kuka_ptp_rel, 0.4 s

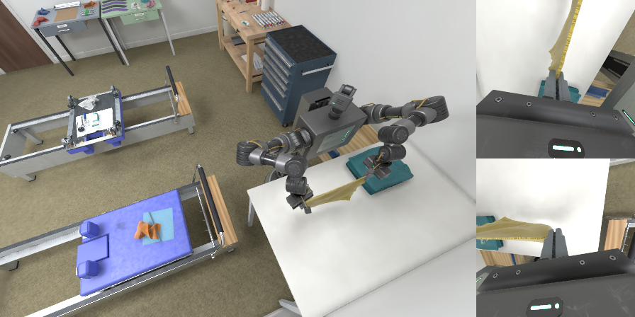R joints 164 64 -133 114 -83 38 -48, 414 -424 1151, 22 26 -94, 12 -96 -24, 2. L joints 139 -1 -100 97 -68 44 -76, 413 -37 1152, 3 -5 -100, -100 0 -3, 3. Torso joints 675. Base. Camera 603 -818 2081, -51 20 -84, 39 92 -2

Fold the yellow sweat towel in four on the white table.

R: PTP_REL {A1 -0.15, A2 1.65, A3 -0.15, A4 -1.79, A5 0.19, A6 1.85, A7 -16.79}
R: GRIP(0.0)
L: PTP_REL {A1 1.55, A2 -1.87, A3 -1.55, A4 -0.66, A5 -0.04, A6 0.92, A7 -0.25}
L: GRIP(0.2)
